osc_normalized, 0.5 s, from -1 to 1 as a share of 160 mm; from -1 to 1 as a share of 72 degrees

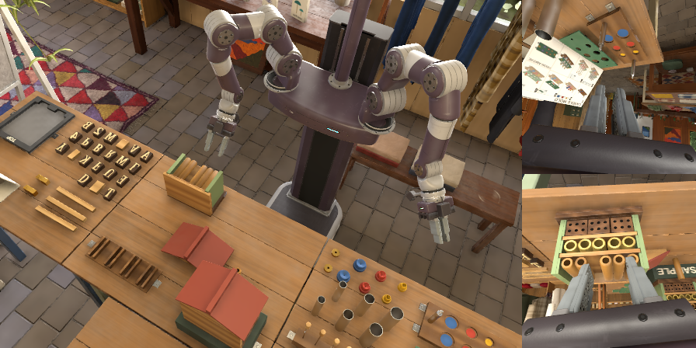R 349 -302 177, 62 2 -79, -13 99 -7, 47. L 348 524 282, 50 58 -64, -76 65 1, 14. Base. Camera 1166 275 1352, -55 -25 -80, -49 87 6

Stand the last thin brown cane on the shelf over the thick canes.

[0.336, 0.385, 0.323, -0.289, -0.126, 0.534, 0.01, -0.001, 0.003, -0.001, 0.000, 0.000, 0.000, 0.71, 0.000, 0.000, 0.000]
